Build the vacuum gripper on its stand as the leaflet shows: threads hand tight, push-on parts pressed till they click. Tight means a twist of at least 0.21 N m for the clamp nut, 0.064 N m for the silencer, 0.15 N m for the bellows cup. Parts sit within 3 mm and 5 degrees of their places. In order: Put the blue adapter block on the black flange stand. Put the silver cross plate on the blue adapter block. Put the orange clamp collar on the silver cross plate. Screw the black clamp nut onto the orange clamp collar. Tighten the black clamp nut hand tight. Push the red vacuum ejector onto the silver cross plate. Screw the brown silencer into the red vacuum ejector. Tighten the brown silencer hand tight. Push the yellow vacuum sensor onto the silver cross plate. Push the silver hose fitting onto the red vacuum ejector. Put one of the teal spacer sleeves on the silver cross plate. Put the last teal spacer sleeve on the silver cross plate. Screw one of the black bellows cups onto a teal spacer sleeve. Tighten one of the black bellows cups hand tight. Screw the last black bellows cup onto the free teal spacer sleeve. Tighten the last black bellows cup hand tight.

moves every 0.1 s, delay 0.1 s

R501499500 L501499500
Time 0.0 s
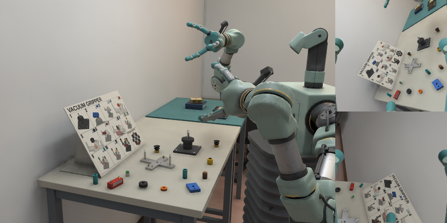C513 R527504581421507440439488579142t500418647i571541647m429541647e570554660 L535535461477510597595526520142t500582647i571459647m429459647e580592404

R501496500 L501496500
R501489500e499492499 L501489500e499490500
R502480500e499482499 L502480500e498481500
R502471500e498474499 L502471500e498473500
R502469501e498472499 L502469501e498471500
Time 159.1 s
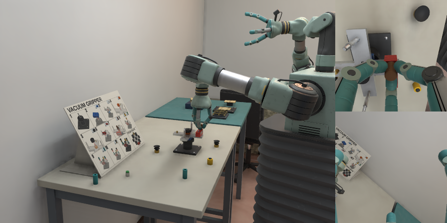C513 R596489641400507506505488599142t500418647i571541647m429541647e679540672 L538599607500600500600500504012t500513646i512492646m488493646e524525539

L499500499500576500500
L499500499500576500500
L500499499500572500500
L500499499500552500500
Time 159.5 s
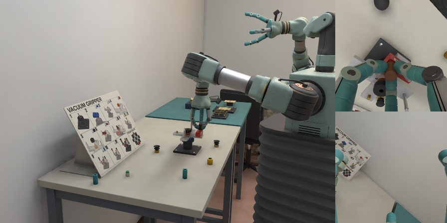C513 R596489641400507506505488599142t500418647i571541647m429541647e679540672 L538599607500600500560500420012t500513646i512492646m488493646e525523539

L500500499500529500500
hold
hold
hold
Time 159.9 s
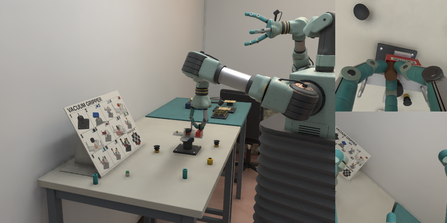C513 R596489641400507506505488599142t500418647i571541647m429541647e679540672 L538599607500600500538500408012t500513646i512492646m488493646e526522540

hold
Lt500493497i492506496m508505496
Lt500499500i499500500m501500500
Lt500501500i501499500m499499500
Lt500503500i502499500m498499500
Lt500504499i503498499m497498499
Lt500505500i505498500m496497500
Lt500504500i504498500m497498500
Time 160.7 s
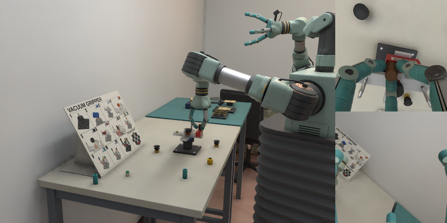C513 R595489641400507506505488599142t500418647i571541647m429541647e679540672 L538599607500600500538500408021t500519647i516490646m484491646e526523540

hold
L500498498500489500500
L500497498500468500500
L500497498500448500500
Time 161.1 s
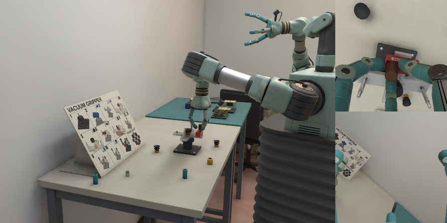C513 R596489641400507506505488599142t500418647i571541647m429541647e679540672 L538599607500600500543500410026t500521647i518489646m482490646e526523540

L500497498501436500500
L500498499501432500500
L501498498501431500500
L501499498500431500500
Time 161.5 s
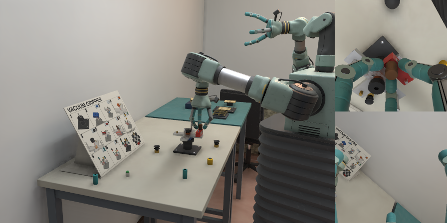C513 R596489641400507506505488599142t500418647i571541647m429541647e679540672 L538599607500600500591500459026t500521647i518489646m482490646e525523539

L500499498500431500500e498510502
L500499499500431500500
L500499499500431500500
L501499498500431500500
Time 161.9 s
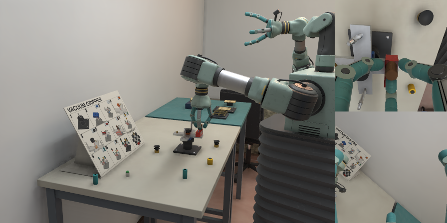C513 R596489641400507506505488599142t500418647i571541647m429541647e679540672 L538599607500600500594500535026t500521647i518489646m482490646e524526539

L501498498500432500500
L501498498500443501500
L500499499500464500500
L500499499
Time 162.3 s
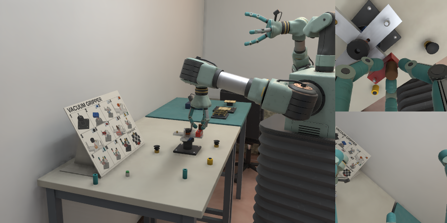C513 R596489641400507506505488599142t500418647i571541647m429541647e679540672 L538599607500600500544500590026t500521647i518489646m482490646e524528539

L500499499500495500500
hold
L501499498
hold
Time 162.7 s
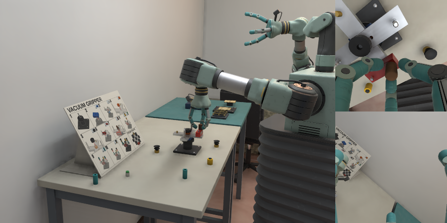C513 R596489641400507506505488599142t500418647i571541647m429541647e679540672 L538599607500600500539500592026t500521647i518489646m482490646e524528539

Lt500495500i497502500m503502500
Li496502500m504502500
Lt500495500i496502500
Lt500495500i496502500m504502500
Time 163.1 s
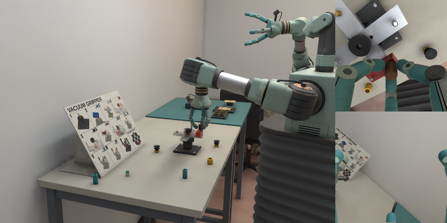C513 R596489641400507506505488599142t500418647i571541647m429541647e679540672 L538599607500600500540500592019t500517647i516491646m485491646e524528539

Lt500495500i496503500m504502500
Lt500500499i496503500m502501500
Lt500495498i496503498m505503498
Lt500487493i486508491m515509491
Lt500479489i478513484m523513484
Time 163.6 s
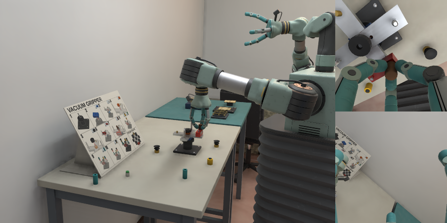C513 R596489641400507506505488599142t500418647i571541647m429541647e679540672 L538599607500600500540500592013t500515647i513493646m487493647e524528539

Li479512485
Lm522513485
L500499498i479512485m522514484
L500499498500503500500i478513485m523514484
L500500498500520500500
L500500498500540500500t500480488i477513484m524514483
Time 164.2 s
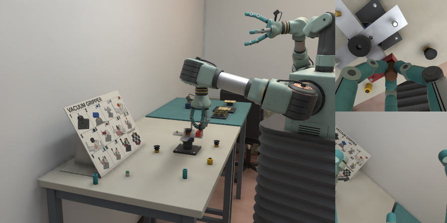C513 R596489641400507506505488599142t500418647i571541647m429541647e679540672 L538599607500600500540500592012t500513646i512493646m488493646e524528539

L500500498500556500500t500479488
L500500498501562500500i476514483m525515482
L500500498500564500500
L500499498500563500500
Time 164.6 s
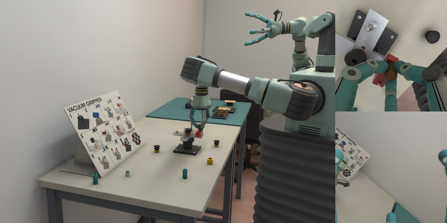C513 R596489641400507506505488599142t500418647i571541647m429541647e679540672 L538599607500600500580500560012t500513646i512493646m488493646e524527539

L500499498500555500500
L500500499500546500500
L500500499500539500500
L500499499500535500500
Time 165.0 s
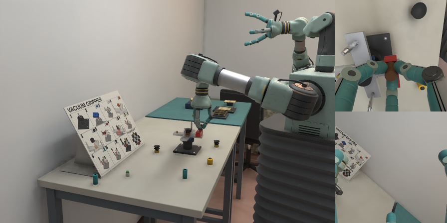C513 R596489641400507506505488599142t500418647i571541647m429541647e679540672 L538599607500600500600500494011t500513646i510491646m486495646e525524539

L500499498500525500500i480517484m527511482
hold
Li482518484m529509481
hold
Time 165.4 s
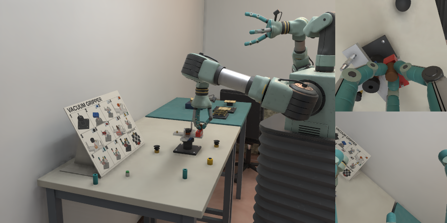C513 R596489641400507506505488599142t500418647i571541647m429541647e679540672 L538599607500600500595500467012t500513646i509491645m485496646e525524540

hold
Lt500484492i486515489m522509487
Lt500494498i495505497m508503497
Lt500501500i501500500m499500500
Lt500502500i502499500m499499500
Lt500503500i503499500m498498500
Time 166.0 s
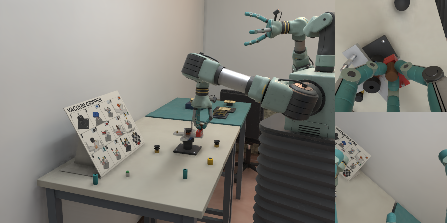C513 R596489641400507506505488599142t500418647i571541647m429541647e679540672 L538599607500600500594500467015t500515647i510490646m484496647e525524540

Lt500503500i503498500m497498500
L500499499t500505499i506499500m497496500
Li505500500m499496500
Lt500502500i504501501
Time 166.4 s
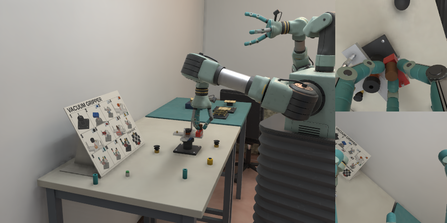C513 R595489641400507506505488599142t500418647i571541647m429541647e679540672 L538599607500600499594500467024t500520646i516489646m481492646e525524540

hold
Lm500499500
L501494498
L501487498
L501477496501501500500
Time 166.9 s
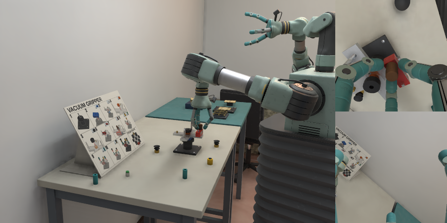C513 R596489641400507506505488599142t500418647i571541647m429541647e679540672 L538599607500600499594500467026t500521647i518489647m482490647e525524540

L501470492501502500500
L503472481500503499500
L505481469500503499500
L508496455500504500500
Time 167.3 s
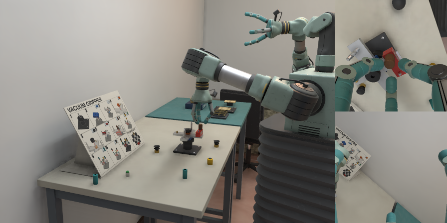C513 R596489641400507506505488599142t500418647i571541647m429541647e679540672 L538591605500600500594500466026t500521647i518489647m482490647e525519537

L509508445500504500500
L510518440500505500500
L511524439500505500500
L511530441500505500500
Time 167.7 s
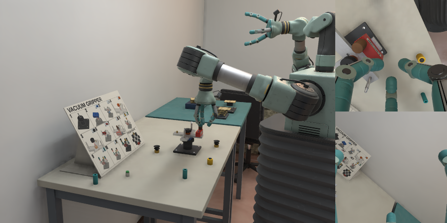C513 R595489641400507506505488599142t500418647i571541647m429541647e679540672 L541592590500600500592500461026t500521647i518489647m482490647e520518524

L510535445499505500500
L508540453499505499500
L507543463500504499500
L504540476500503500500
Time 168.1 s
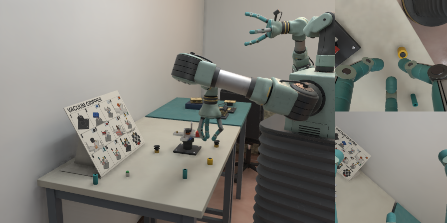C513 R596489641400507506505488599142t500418647i571541647m429541647e679540672 L544603572500600500590500456026t500521647i518489647m482490647e515523511

L503532487500502500500
L501519495
L501509497
hold
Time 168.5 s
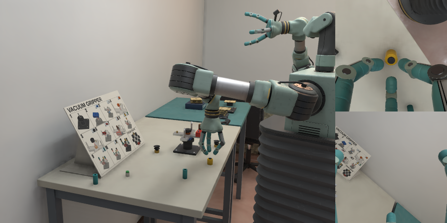C513 R595489641400507506505488599142t500418647i571541647m429541647e679540672 L545615566500600500588500453026t500521647i518489647m482490647e513531508

hold
hold
hold
L501506500t500507500i506497500m494496500
L501513501
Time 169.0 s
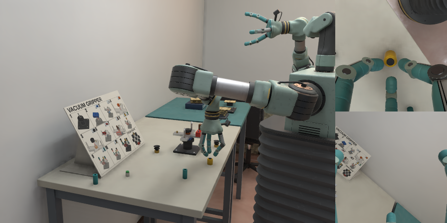C513 R595489641400507506505488599142t500418647i571541647m429541647e679540672 L545616566500600500588500453028t500522647i519489647m481489647e513531508

L501519501
L501520500
L500516499
L500513498i501500500
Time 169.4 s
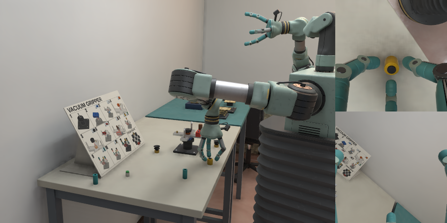C513 R595489641400507506505488599142t500418647i571541647m429541647e679540672 L545622566500600500588500453039t500528647i523486647m476486647e513535510

L500507499
hold
hold
hold
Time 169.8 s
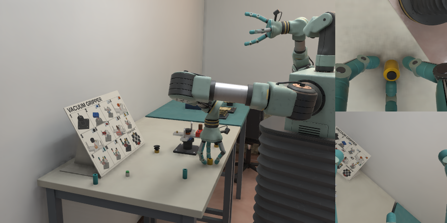C513 R595489641400507506505488599142t500418647i571541647m429541647e679540672 L545625566500600500588500453040t500528647i524486647m476486647e513537510

Lt500495500i496502500m504502500
Li495503500
Lt500495500i495503500m504503500
Lt500495500i495503500m504503500
Lt500495500i495503500m504503500
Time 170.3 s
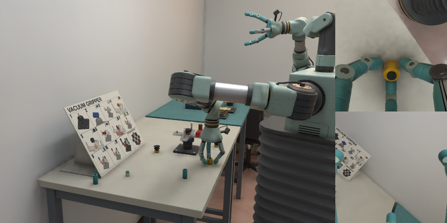C513 R595489641400507506505488599142t500418647i571541647m429541647e679540672 L545625566500600500588500453028t500521647i519489647m480489647e513537510

Lt500495500i495503500m505502500
Lt500495500i495503500m505502500
Lt500499499i498501499m501500499
Lt500495497i493504496m507504496
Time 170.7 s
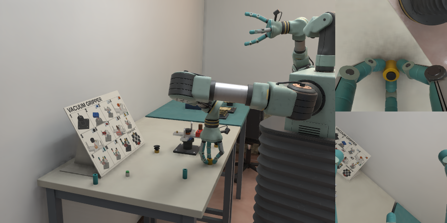C513 R596489641400507506505488599142t500418647i571541647m429541647e679540672 L545625566500600500588500453021t500518647i516491648m483490647e513537510

Lt500490495i487508492m513508493
L500498499t500487494i483510490m517510491
L500493499500499500500
L500485499500497500500i484509491
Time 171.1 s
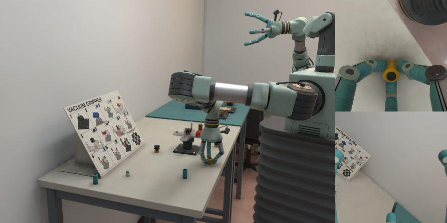C513 R595489641400507506505488599142t500418647i571541647m429541647e679540672 L545625566500600500588500453018t500517646i514492646m484491646e513537510

L500471500500491500500
L499457502500485500500
L495444506500479500500
L491439511500475500500
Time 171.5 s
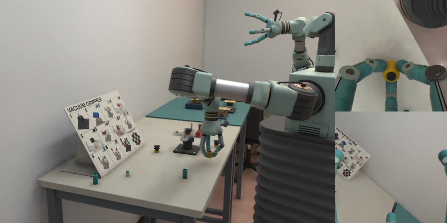C513 R595489641400507506505488599142t500418647i571541647m429541647e679540672 L544613567500600500594500466018t500517646i514492646m484491646e513530508

L487441517500475500500
L483447522500475500500
L478456528500477500500
L474463534500477500500
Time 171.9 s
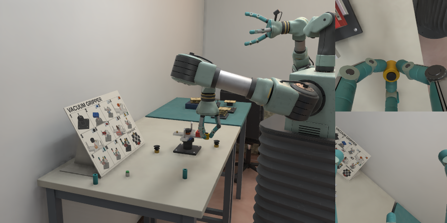C513 R596489641400507506505488599142t500418647i571541647m429541647e679540672 L539595574500600500600500494018t500517646i514492646m484491646e516521509

L469471541500476500500
L464478547500474500500
L461486551500473500500
L459493553500472501500
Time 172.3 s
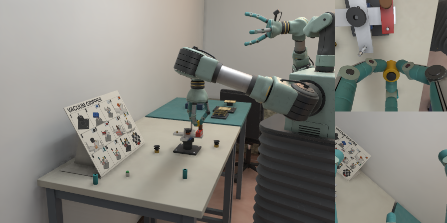C513 R595489641400507506505488599142t500418647i571541647m429541647e679540672 L529587587501600499598499519018t500517646i514492646m484491646e518518516

L459502553501472501500
L460511550501472501500
L466523541501474501500
L475531530500478501500
